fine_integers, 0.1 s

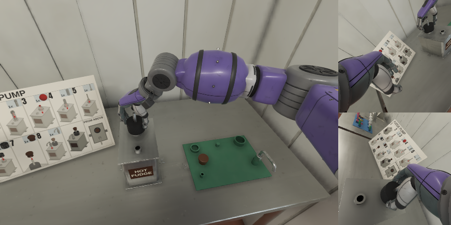R 511 -32 1039, 0 0 -100, 67 75 0, 51, tips 14 12 125, 24 78 125, 6 78 125, -10 43 55. L 402 323 1133, 0 1 -100, -91 41 1, 37, tips 15 -21 125, 24 -73 125, 6 -73 126, -10 -40 66. Base. Head -17 41. Camera 113 -25 1418, 72 -22 -66, -30 -96 0
51109,-3197,103936,11187,29319,-44,5088,1420,1174,12452,2382,7752,12548,602,7772,12529,-986,4324,5539,40228,32332,113347,-17055,26379,109,3702,1529,-2114,12464,2357,-7287,12534,618,-7344,12577,-999,-4017,6602,0,0,0,-3009,7215

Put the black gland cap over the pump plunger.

50995,-3301,103746,17171,26281,-68,3613,1680,2863,12257,2259,6761,12415,605,6655,12238,-984,4328,5532,40201,32286,113441,-17045,26366,105,3698,1538,-2144,12465,2355,-7290,12532,616,-7348,12574,-997,-4017,6612,-14,-10,4,-3008,7215
